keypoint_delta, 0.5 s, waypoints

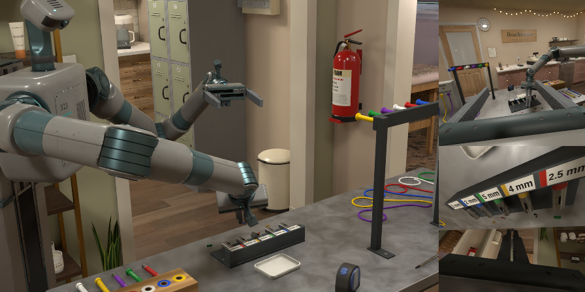R 44 662 1440, 4 71 71, -99 11 -6, 6. L 48 399 1716, 31 7 -95, -95 -5 -31, 128. Camera 718, -1 30 95, 100 3 0

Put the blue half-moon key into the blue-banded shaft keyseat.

R502446506508521478513539451 L500500500500500500500500500
